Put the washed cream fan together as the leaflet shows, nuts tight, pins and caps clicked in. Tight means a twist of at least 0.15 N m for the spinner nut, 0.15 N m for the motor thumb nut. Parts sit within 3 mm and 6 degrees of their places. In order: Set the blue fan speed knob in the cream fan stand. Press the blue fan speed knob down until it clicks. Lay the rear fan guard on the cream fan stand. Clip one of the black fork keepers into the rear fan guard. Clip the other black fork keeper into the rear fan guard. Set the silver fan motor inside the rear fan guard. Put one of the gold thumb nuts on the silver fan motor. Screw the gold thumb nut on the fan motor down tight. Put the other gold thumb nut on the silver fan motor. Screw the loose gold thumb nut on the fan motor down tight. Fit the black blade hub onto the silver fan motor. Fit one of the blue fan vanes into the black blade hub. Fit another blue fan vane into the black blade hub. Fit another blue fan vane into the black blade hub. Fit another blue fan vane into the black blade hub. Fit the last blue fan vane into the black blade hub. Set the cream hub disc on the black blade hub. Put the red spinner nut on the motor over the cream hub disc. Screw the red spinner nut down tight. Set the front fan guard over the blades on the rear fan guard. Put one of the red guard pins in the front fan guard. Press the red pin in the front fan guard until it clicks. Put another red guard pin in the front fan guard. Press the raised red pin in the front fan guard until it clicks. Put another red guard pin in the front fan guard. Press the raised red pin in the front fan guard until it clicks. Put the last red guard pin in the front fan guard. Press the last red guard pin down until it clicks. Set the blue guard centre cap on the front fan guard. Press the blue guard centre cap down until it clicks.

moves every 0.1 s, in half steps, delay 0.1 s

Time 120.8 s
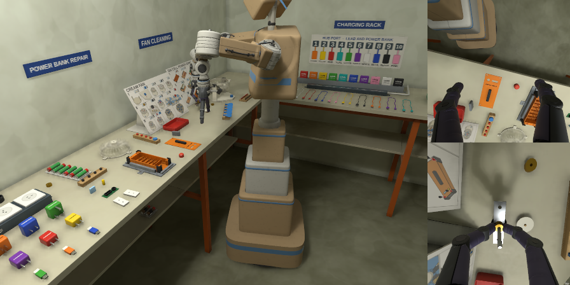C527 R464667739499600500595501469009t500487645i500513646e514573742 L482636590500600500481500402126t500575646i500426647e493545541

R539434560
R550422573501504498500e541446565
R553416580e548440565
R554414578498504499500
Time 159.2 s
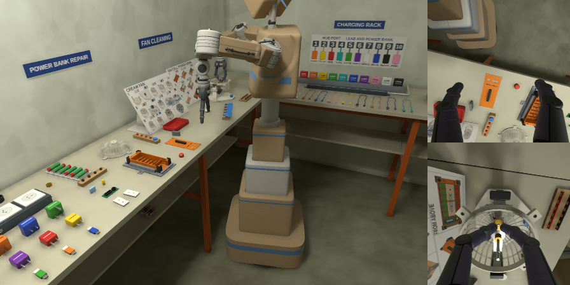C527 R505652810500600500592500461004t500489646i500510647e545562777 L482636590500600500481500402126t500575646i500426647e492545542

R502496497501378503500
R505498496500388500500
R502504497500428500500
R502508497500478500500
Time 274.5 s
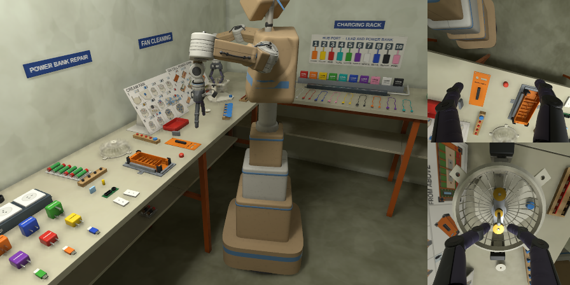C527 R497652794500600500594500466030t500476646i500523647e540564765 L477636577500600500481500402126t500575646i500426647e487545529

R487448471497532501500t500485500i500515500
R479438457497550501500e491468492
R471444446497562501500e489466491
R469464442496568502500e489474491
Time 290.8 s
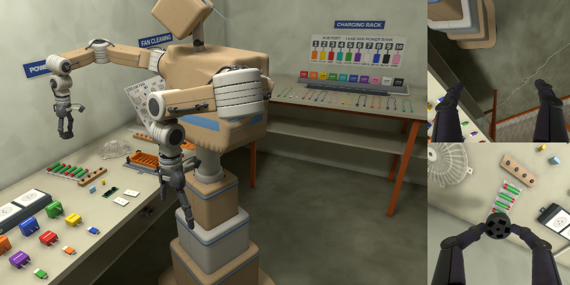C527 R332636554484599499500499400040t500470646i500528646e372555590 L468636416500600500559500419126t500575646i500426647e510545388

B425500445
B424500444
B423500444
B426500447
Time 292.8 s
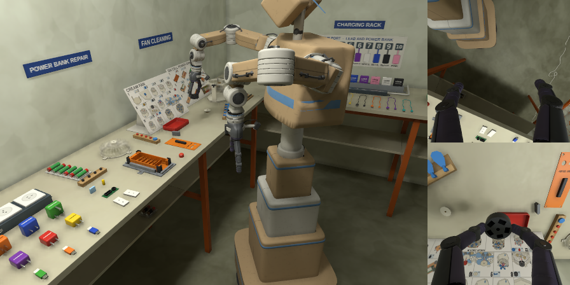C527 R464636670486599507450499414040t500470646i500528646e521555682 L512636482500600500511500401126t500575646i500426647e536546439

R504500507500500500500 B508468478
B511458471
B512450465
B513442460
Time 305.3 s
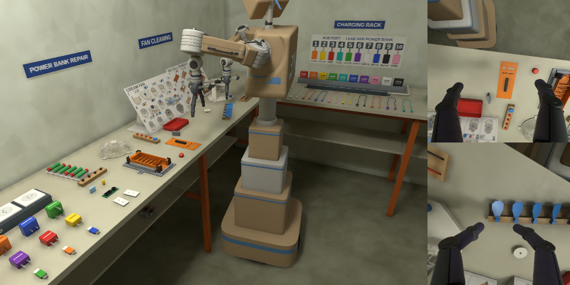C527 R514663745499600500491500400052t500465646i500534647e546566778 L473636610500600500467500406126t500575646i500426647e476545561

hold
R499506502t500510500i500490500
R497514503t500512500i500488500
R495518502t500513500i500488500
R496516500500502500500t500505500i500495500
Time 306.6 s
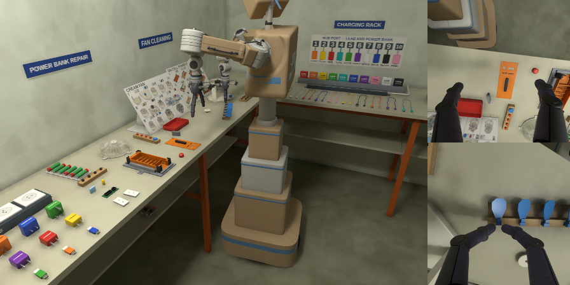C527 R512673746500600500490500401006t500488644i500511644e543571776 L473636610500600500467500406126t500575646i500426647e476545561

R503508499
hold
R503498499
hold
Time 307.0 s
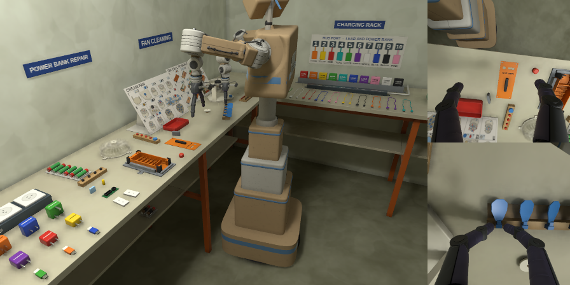C527 R512676746500600500490500401016t500483646i500516646e543573776 L473636610500600500467500406126t500575646i500426647e476545561

hold
R501498498
R501500498
R503502499
R503502499
R503502499
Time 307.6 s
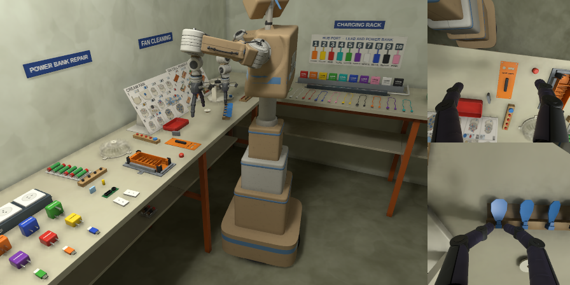C527 R512676746500600500490500401016t500483646i500516646e543573775 L473636610500600500467500406126t500575646i500426647e476545561

hold
R502502501
hold
R503496499t500499500
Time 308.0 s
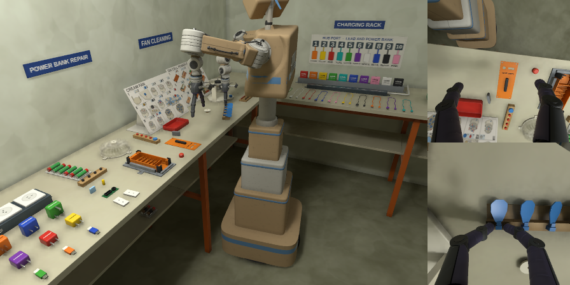C527 R512677746500600500490500401016t500484646i500516646e543574775 L473636610500600500467500406126t500575646i500426647e476545561

hold
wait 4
Rt500504500i500496500
hold
Rt500504500i500496500
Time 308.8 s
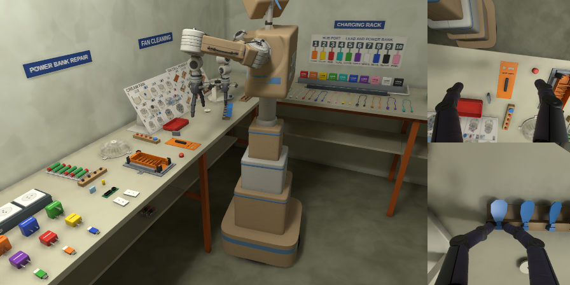C527 R512677746500600500490500401014t500484646i500515646e543574775 L473636610500600500467500406126t500575646i500426647e476545561

Rt500505500i500496500
Rt500502500i500495500
Rt500502499i500496498
Rt500505497i500491496
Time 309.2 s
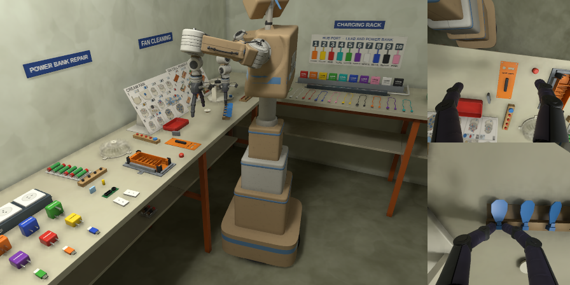C527 R512677746500600500490500401009t500487646i500513647e543574775 L473636610500600500467500406126t500575646i500426647e476545561

Rt500506497
Rt500507497i500491496
Ri500491497
hold
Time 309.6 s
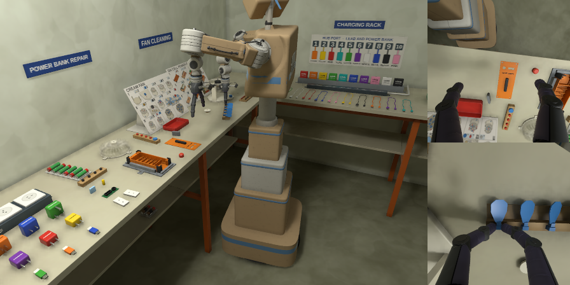C527 R512677746500600500490500401008t500487646i500512646e543574775 L473636610500600500467500406126t500575646i500426647e476545561

hold
hold
R500492500
R500486500
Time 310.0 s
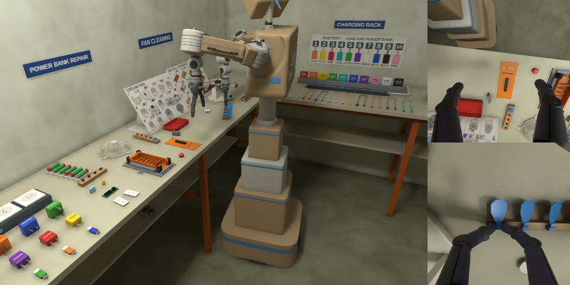C527 R512677746500600500490500401007t500488645i500512646e543574775 L473636610500600500467500406126t500575646i500426647e476545561

R503478499
R503472499
R503466499
R503466499
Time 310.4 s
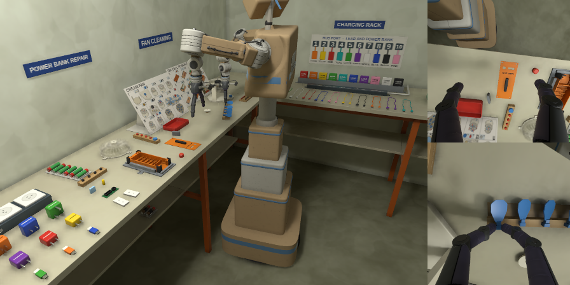C527 R511672746500600500490500401007t500488645i500512646e543572776 L473636610500600500467500406126t500575646i500426647e476545561

R503478499
hold
hold
R498474510500512500500
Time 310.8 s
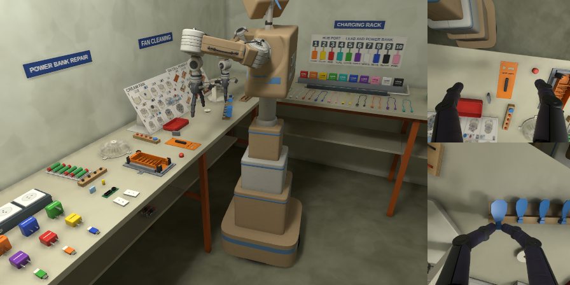C527 R512669746500600500490500401007t500488645i500512646e544569777 L473636610500600500467500406126t500575646i500426647e476545561

R495452522500526500500
R491434539498546499500
R487432553499562497500
R484430560499570497500
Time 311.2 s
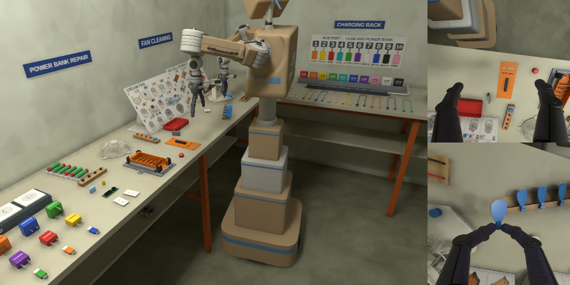C527 R510661751500600499472499404007t500488645i500512646e548565779 L473636610500600500467500406126t500575646i500426647e476545561

R482428562498572499500e520456508
R482428560498572499500e517450505
R484428560498574499500e510452497
R484436560498572499500e508460497
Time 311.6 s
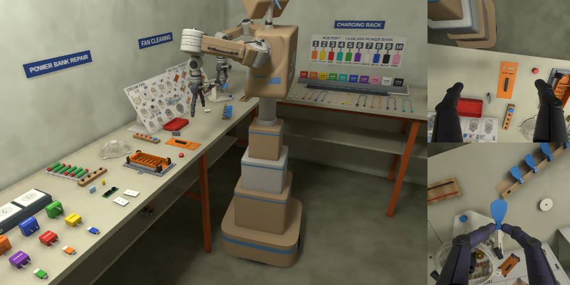C527 R506647764500600498428498430007t500488645i500512646e553556782 L473636610500600500467500406126t500575646i500426647e476545561

R483444562500574500500e502470494
R484460560500572500500e498482495
R484476560499572502500e492488493
R482488560499572502500
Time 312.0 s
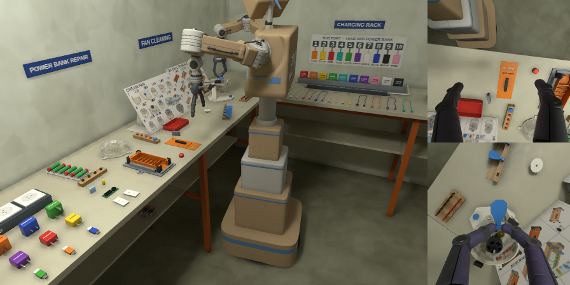C527 R502635778498600496402498482007t500488645i500512646e555550781 L473636610500600500467500406126t500575646i500426647e476545561

R484498560499572502500
R485506559499572502500
R486514555501568503500
R490522541502550501500
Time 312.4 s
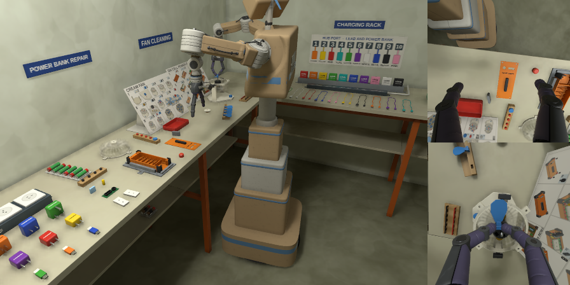C527 R499636791496600496406497534007t500488645i500512646e553551781 L473636610500600500467500406126t500575646i500426647e476545561

R494526526502532501500
R498516510502514501500
hold
hold
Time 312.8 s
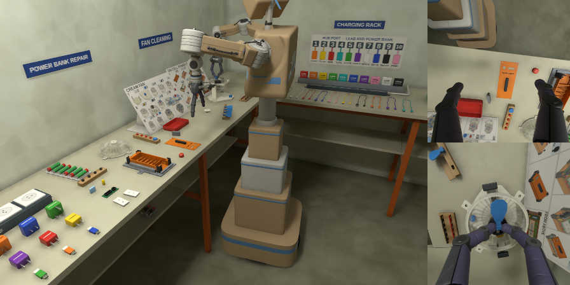C527 R497640796495600498415497552007t500488645i500512646e550555780 L473636610500600500467500406126t500575646i500426647e476545561

hold
hold
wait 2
R502498494
hold
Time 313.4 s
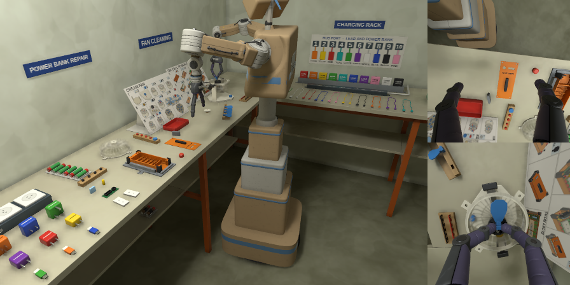C527 R497640796495600498415496552007t500488645i500512646e550555780 L473636610500600500467500406126t500575646i500426647e476545561

hold
R503496497
hold
R503502497499502502500
R503512499
R503514499499502502500
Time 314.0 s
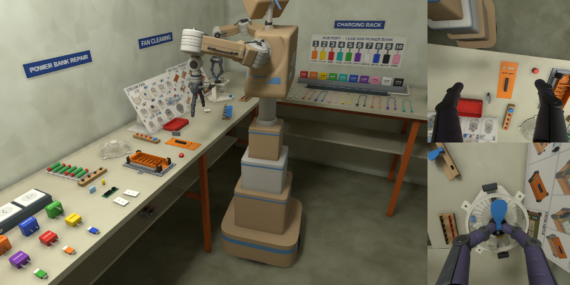C527 R497641796494600498415496553007t500488645i500512646e550556780 L473636610500600500467500406126t500575646i500426647e476545561

hold
hold
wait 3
R503498497
R503500497
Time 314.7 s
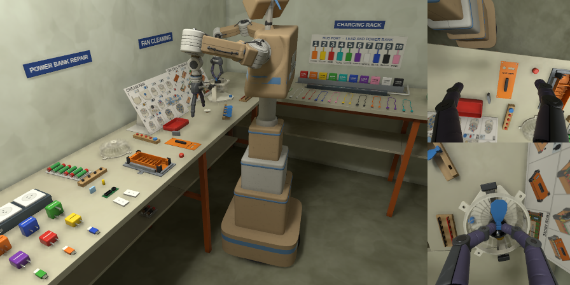C527 R497643796494600498415496553007t500488645i500512646e551557780 L473636610500600500467500406126t500575646i500426647e476545561

R503502497
hold
R503502499t500506498i500490496
R503504497
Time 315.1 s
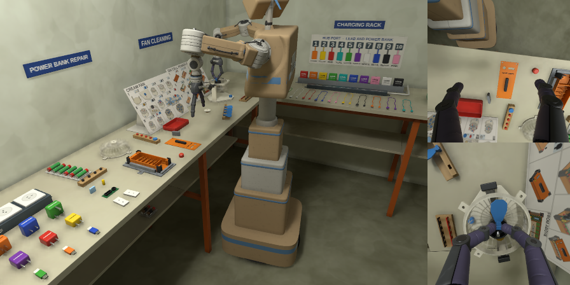C527 R497644796494600498415496553007t500488645i500512646e551557781 L473636610500600500467500406126t500575646i500426647e476545561

R503506497
R501506496
R501508498
R501508496
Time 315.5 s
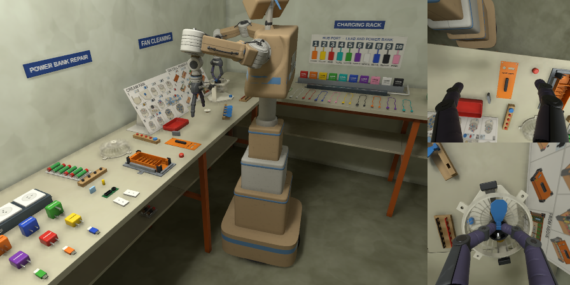C527 R497646796494600498415496553007t500487646i500512646e550558781 L473636610500600500467500406126t500575646i500426647e476545561

R503506497
R503506497
R503504497
hold
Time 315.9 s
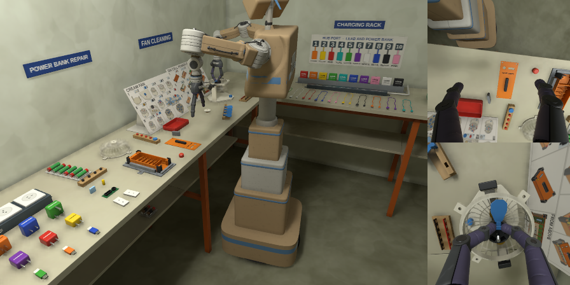C527 R497648796494600498415496553007t500487646i500512646e550560780 L473636610500600500467500406126t500575646i500426647e476545561

R503496497
hold
hold
hold
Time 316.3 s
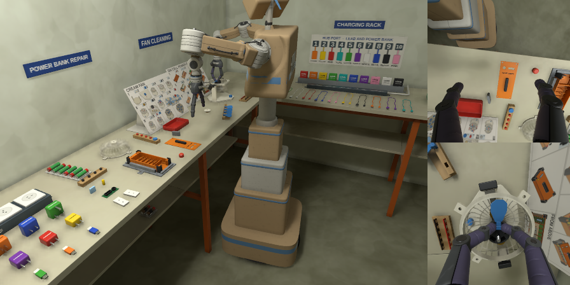C527 R497648796494600498415496553007t500488646i500512646e550560781 L473636610500600500467500406126t500575646i500426647e476545561

hold
hold
Rt500503499i500494498
Rt500501500i500499500
Rt500498500i500502500
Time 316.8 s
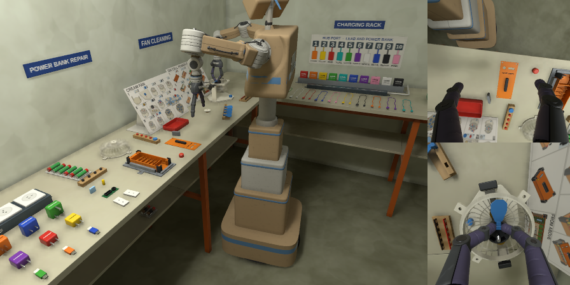C527 R497648796494600498415496553008t500487646i500512646e550560781 L473636610500600500467500406126t500575646i500426647e476545561

Rt500496500i500504500
hold
hold
hold
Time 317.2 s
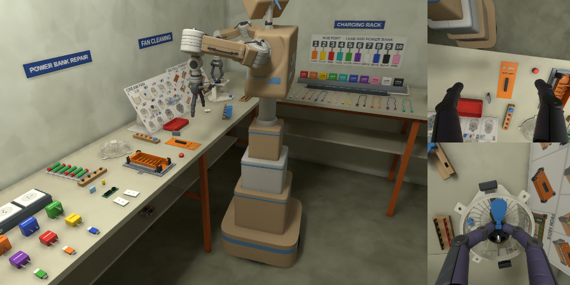C527 R497648796494600498415496553013t500485646i500514647e550560781 L473636610500600500467500406126t500575646i500426647e476545561

hold
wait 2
R502488494500498500500
R504464489500492500500
R509448473500478500500
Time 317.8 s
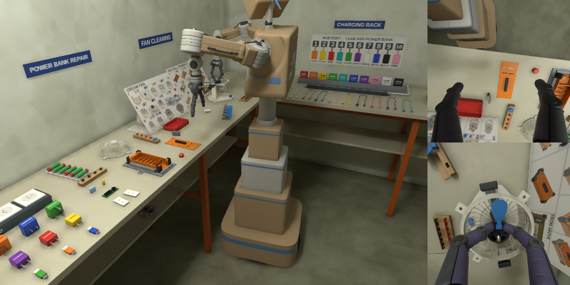C527 R497646796494600497415496552016t500483646i500516647e550559781 L473636610500600500467500406126t500575646i500426647e476545561

R514454450502454501500i500501500
R518472429503434499500
R520486419501426496500
R520500418501424496500
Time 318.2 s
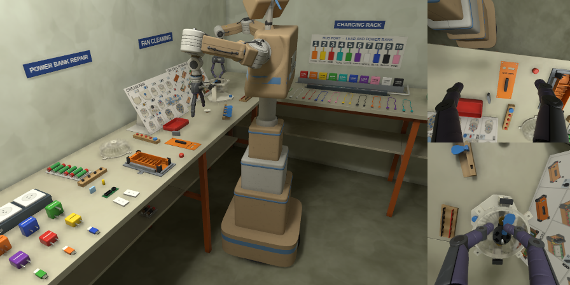C527 R500639785495600497402495519017t500483646i500516647e554554782 L473636610500600500467500406126t500575646i500426647e476545561

R518512417501424498500e491494494
R520522418501426498500e486498492
R520530418501426498500e478504489
R521536416501424498500e473508487
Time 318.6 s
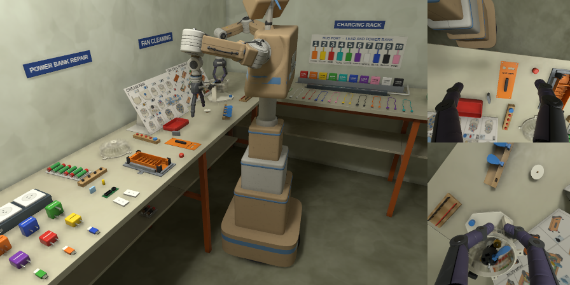C527 R503642768498600497406497466017t500483646i500517647e554552781 L473636610500600500467500406126t500575646i500426647e476545561

R520538418503424499500e466510482
R520538419503426499500e461510478
R520540418502424501500
R519538421502428501500
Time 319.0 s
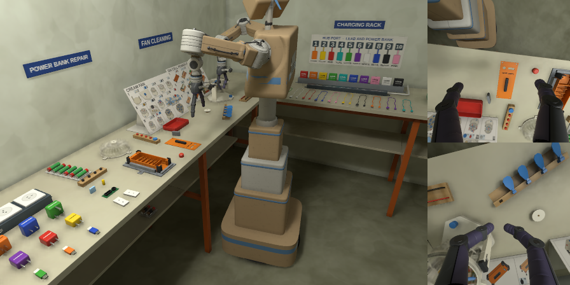C527 R507651751500600499438499422017t500483646i500517647e547554778 L473636610500600500467500406126t500575646i500426647e476546561

R521540422502428501500
R518540429502434501500
R515540448499452502500
R511536468499472502500
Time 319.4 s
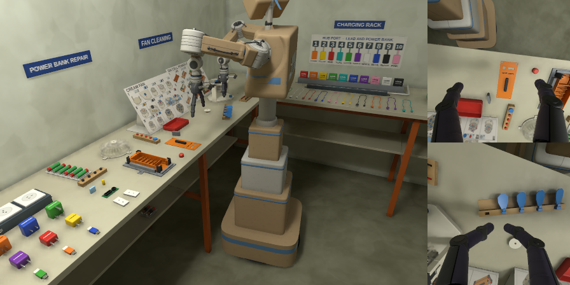C527 R510660736500600501482501402017t500483646i500517647e538559772 L473636610500600500467500406126t500575646i500426647e476546561

R507518488
R503504497500498500500
hold
hold
hold
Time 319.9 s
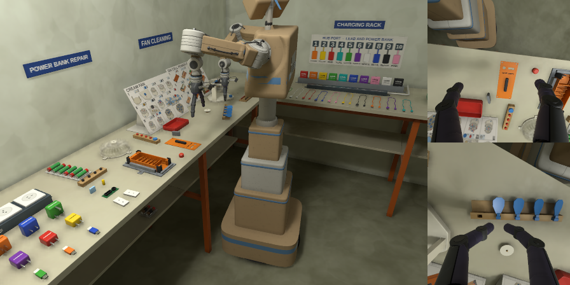C527 R511664733500600500490500400017t500483646i500517647e536562769 L473636610500600500467500406126t500575646i500426647e476546561

hold
R501498503
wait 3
R502514501
R500530500
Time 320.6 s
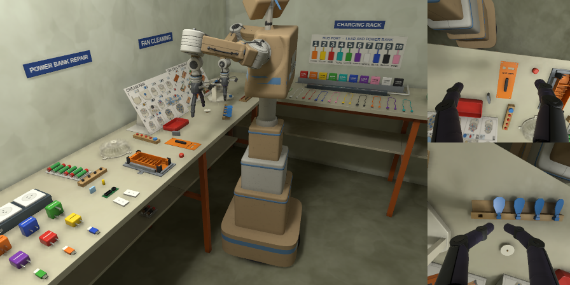C527 R511664734500600500490500401017t500483646i500517647e536562769 L473636610500600500467500406126t500575646i500426647e476546561

R499542502500498500500e489526489
R502544501
R503538499
R503528499
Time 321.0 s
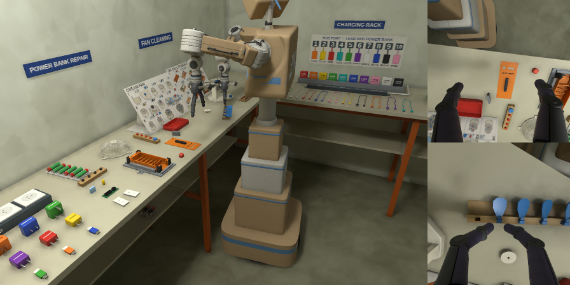C527 R510670734500600500491500400017t500483646i500517647e534567768 L472636610500600500467500406126t500575646i500426647e476545561

R502514501
hold
hold
hold
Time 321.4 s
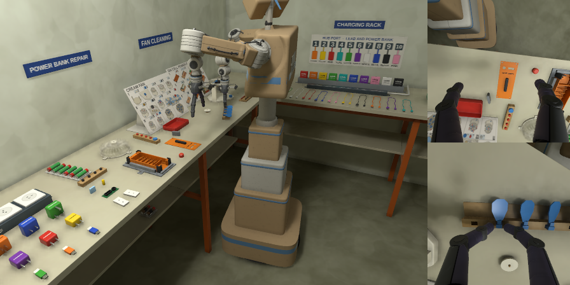C527 R510676734500600500491500400017t500483646i500517647e534570767 L473636610500600500467500406126t500575646i500426647e476545561

hold
R503498499
R503500499e505512504
R503502499e507520505
R503502499
R503502499
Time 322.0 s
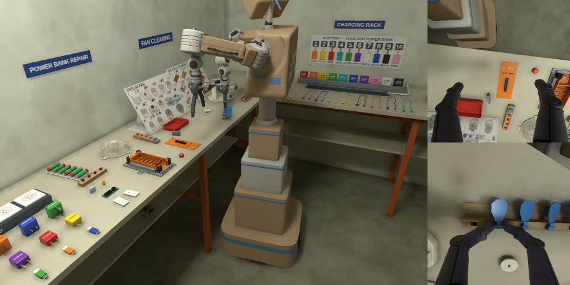C527 R510676734500600500491500400017t500483646i500517647e535572768 L473636610500600500467500406126t500575646i500426647e476545561

R501502498
R501502498
R503498499
hold
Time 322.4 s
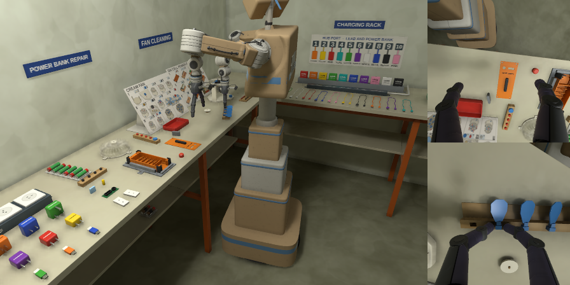C527 R510677734500600500491500400016t500483646i500516646e535573768 L473636610500600500467500406126t500575646i500426647e476545561

R502498501
hold
Rt500499500
hold
Rt500503500i500497500
Rt500505500i500496500
hold
Rt500505500i500495500
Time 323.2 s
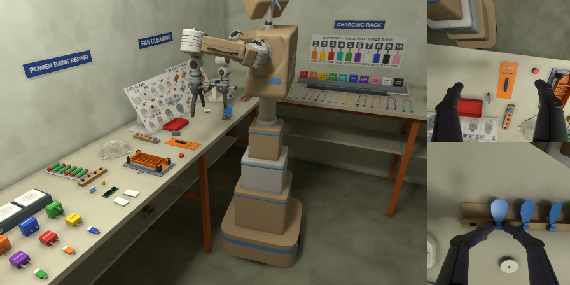C527 R510677734500600500491500400015t500484646i500516646e535573768 L473636610500600500467500406126t500575646i500426647e476545561

Rt500500501i500495500
Rt500502499i500496498
Rt500506497i500491496
hold
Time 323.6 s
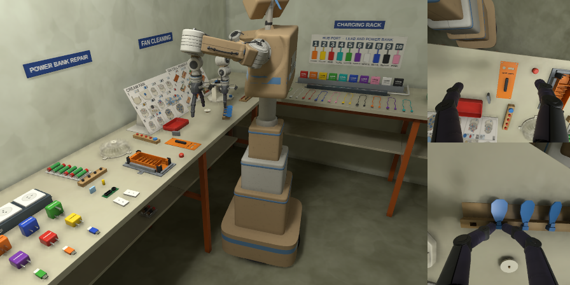C527 R510677734500600500491500400009t500487647i500513647e535573768 L473636610500600500467500406126t500575646i500426647e476545561

Rt500508497i500491496
Ri500491497
Rt500507498
hold
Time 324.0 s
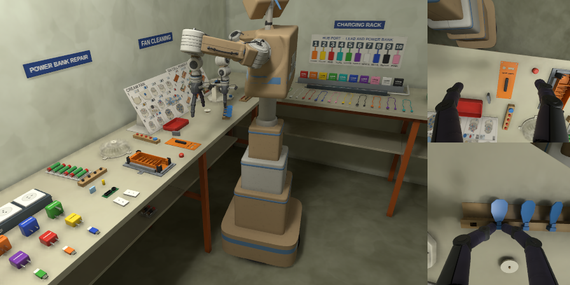C527 R510677734500600500491500400007t500488646i500512646e535573768 L473636610500600500467500406126t500575646i500426647e476545561

R503496499
R503492499
R502486501
R502478501
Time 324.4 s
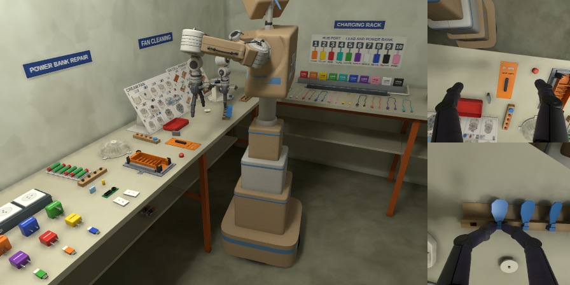C527 R510677734500600500491500400007t500488646i500512647e535573768 L473636610500600500467500406126t500575646i500426647e476545561

R502472501
R503468499
R503468499
R502476501
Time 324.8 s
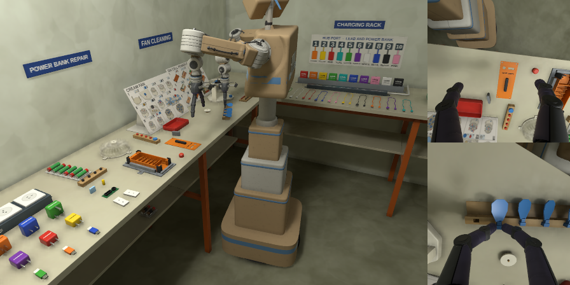C527 R510672734500600500491500400007t500488646i500512647e535570769 L473636610500600500467500406126t500575646i500426647e476545561

hold
R503496499498500499500
hold
hold
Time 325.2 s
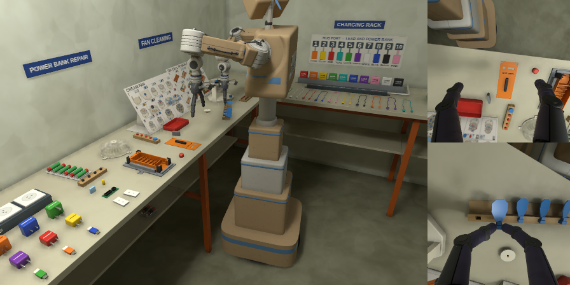C527 R510669734500600500491500400007t500488646i500512647e536568770 L473636610500600500467500406126t500575646i500426647e476545561

R498474514500506500500
R497448533500512500500
R496428559500520500500
R492422579499528497500
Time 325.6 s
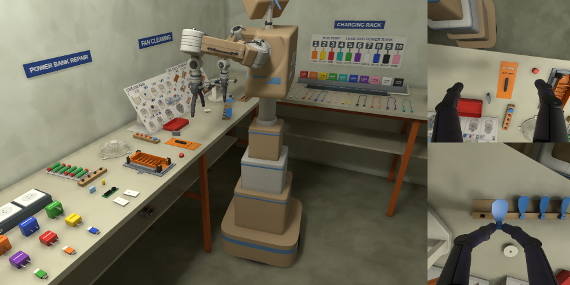C527 R510664737500600499487499401007t500488646i500512647e538565772 L472636610500600500467500406126t500575646i500426647e476545561

R489414592499532497500
R488414594499534497500e545448522
R489414597499534497500
R488418599499536497500e531456508
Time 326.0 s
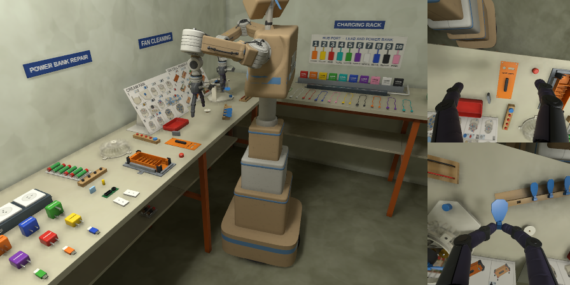C527 R508648755501600498466499406007t500488646i500512647e549555779 L473636610500600500467500406126t500575646i500426647e476545561

R488438605501538498500e515464500
R486462615501542498500e499478493
R484488619499542497500
R487508613501540498500
